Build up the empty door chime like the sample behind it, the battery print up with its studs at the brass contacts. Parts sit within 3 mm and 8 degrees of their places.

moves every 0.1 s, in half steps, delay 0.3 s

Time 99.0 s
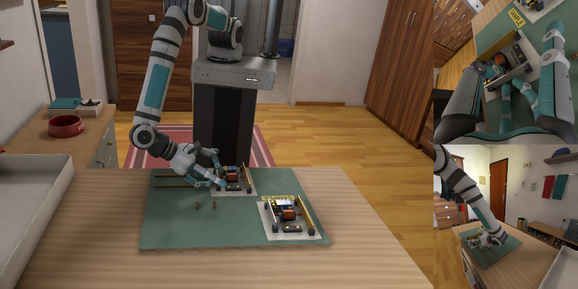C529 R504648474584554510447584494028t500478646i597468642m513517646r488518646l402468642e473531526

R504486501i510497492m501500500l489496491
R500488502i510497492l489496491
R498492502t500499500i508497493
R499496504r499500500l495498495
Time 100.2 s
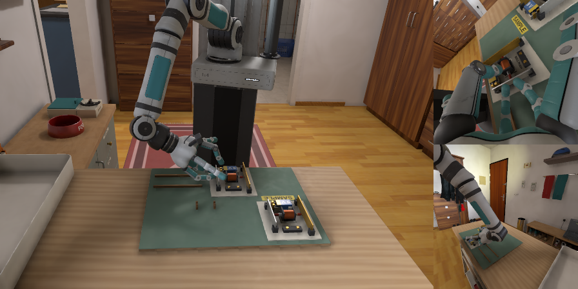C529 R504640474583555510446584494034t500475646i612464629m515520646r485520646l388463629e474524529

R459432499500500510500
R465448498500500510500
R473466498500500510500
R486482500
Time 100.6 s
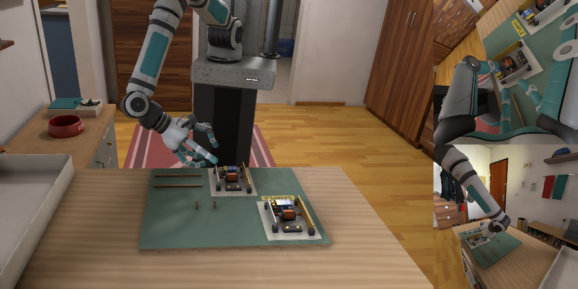C529 R496625474578562509439579493054t500465646i612464629m521528646r479528646l388463629e475512536

hold
hold
hold
hold
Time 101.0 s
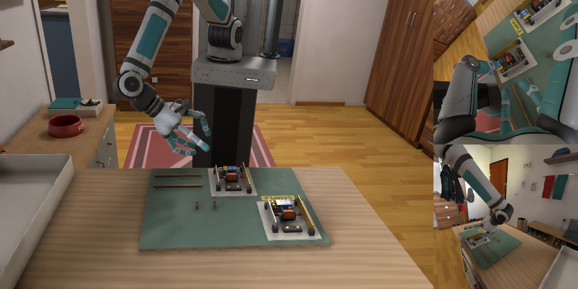C529 R492619473575566509435575493055t500465646i612464629m521529646r479529646l388463629e475509539

hold
hold
hold
hold
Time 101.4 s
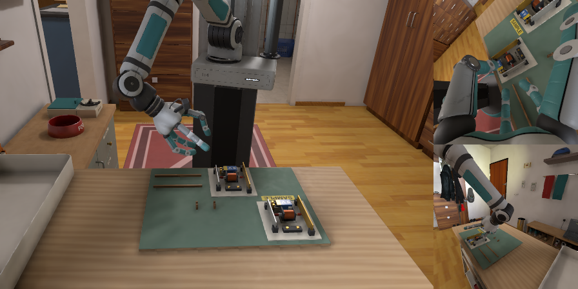C529 R492619473575566509435575493055t500465646i612464629m521529646r479529646l388463629e475509539

hold
hold
hold
hold
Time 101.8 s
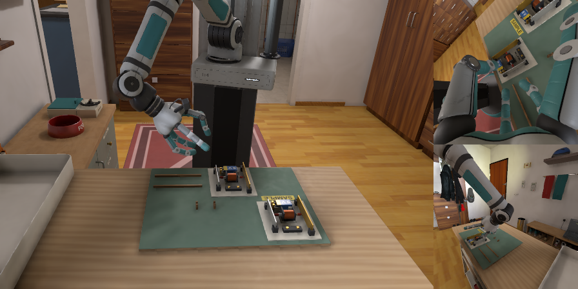C529 R492619473575566509435575493055t500465646i612464629m521529646r479529646l388463629e475509538

done
